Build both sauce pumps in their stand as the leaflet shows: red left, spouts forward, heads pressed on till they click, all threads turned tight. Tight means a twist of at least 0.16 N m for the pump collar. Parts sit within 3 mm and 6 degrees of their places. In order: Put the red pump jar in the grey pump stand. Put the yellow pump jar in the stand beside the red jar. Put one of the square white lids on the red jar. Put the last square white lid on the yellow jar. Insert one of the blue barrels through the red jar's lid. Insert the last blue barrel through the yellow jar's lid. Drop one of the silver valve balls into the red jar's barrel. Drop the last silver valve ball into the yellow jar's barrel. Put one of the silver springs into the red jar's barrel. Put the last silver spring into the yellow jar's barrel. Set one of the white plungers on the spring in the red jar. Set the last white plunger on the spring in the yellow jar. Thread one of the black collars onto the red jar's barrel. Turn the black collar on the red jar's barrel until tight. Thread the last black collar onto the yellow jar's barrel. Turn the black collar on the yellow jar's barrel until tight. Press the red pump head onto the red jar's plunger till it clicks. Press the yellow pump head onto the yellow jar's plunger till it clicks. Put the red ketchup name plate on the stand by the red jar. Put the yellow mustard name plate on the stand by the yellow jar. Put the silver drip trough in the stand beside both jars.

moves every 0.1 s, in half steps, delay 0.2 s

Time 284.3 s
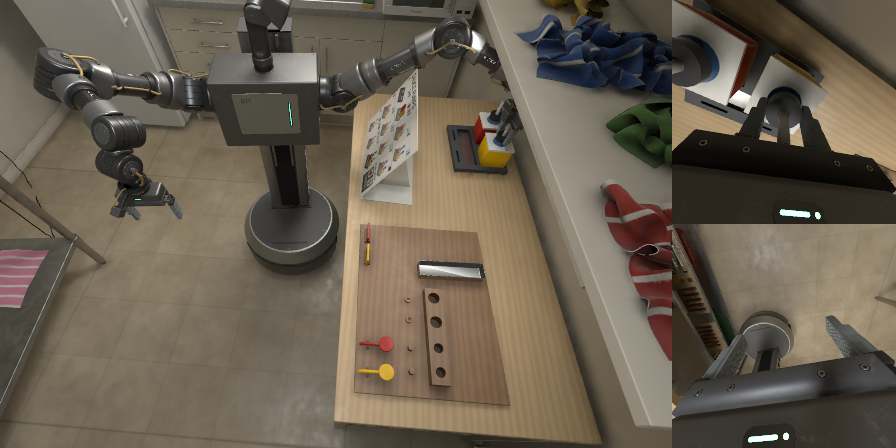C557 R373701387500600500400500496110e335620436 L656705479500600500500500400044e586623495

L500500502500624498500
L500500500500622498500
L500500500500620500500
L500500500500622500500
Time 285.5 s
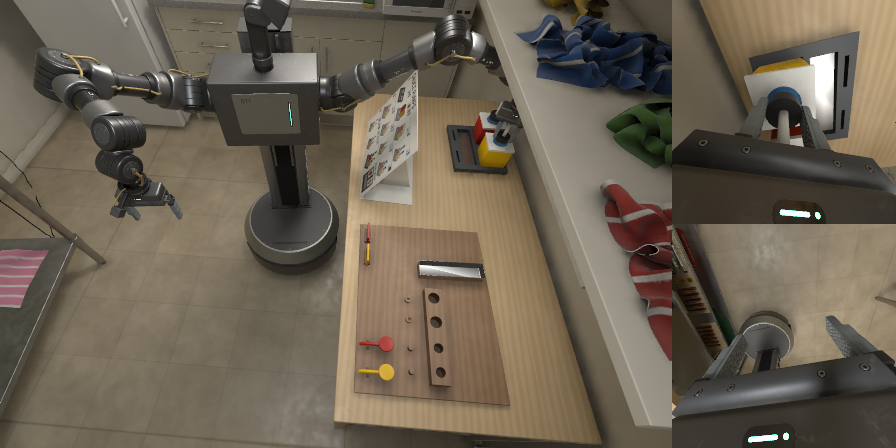C557 R373701387500600500400500496110e335620436 L656705479500600500415500552044e584622487

L500500500500540500500
L500500500500542500500
L500500500500542500500
L500500500500542500500
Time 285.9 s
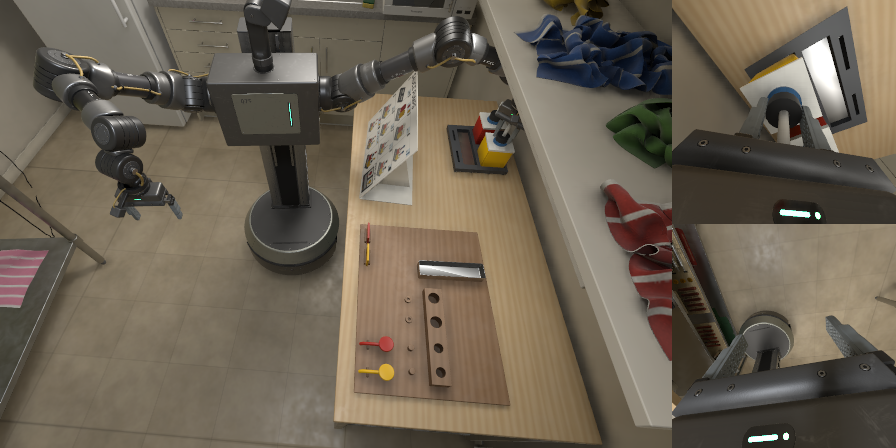C557 R373701387500600500400500496110e335620436 L656705479500600500432500573044e585622486

L500500502500540500500
L500500502500542500500
L500500500500540500500
L500500500500532500500
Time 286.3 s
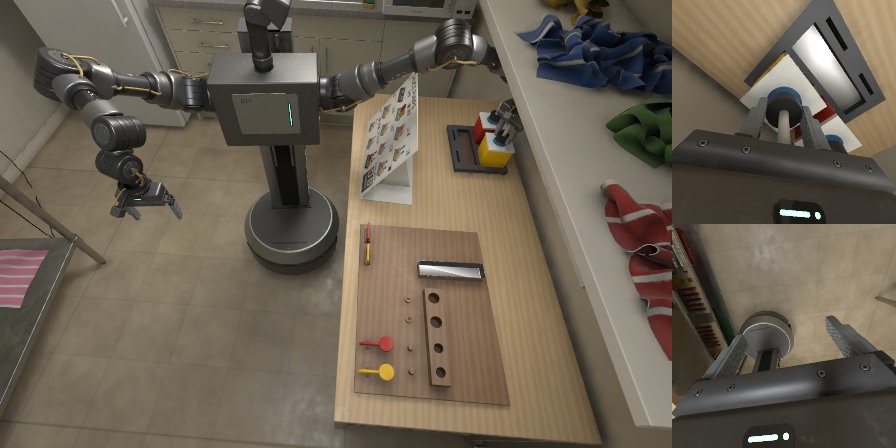C557 R373701387500600500400500496110e335620436 L656705479500600500458500591044e585624485

L500500500500522500500
L500500500500490500500
hold
hold
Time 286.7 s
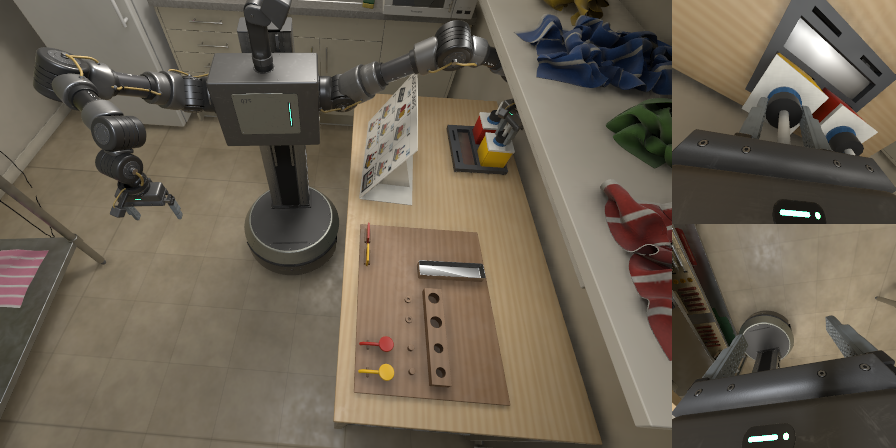C557 R373701387500600500400500496110e335620436 L656705479500600500471500596044e586624485

hold
hold
L500500502500492500500
L500500502500486500510
L498500500500488500500
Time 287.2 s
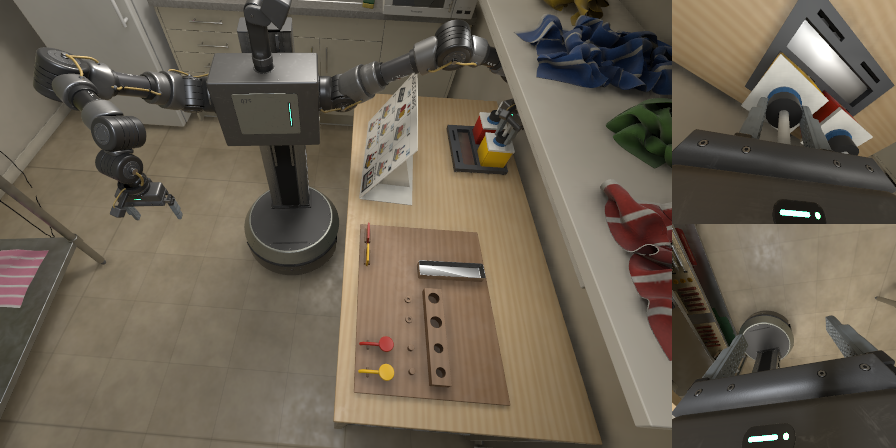C557 R373701387500600500400500496110e335620436 L656705479500600500464500593044e586624485

hold
hold
L500496500500492500500
L500488500500452500500
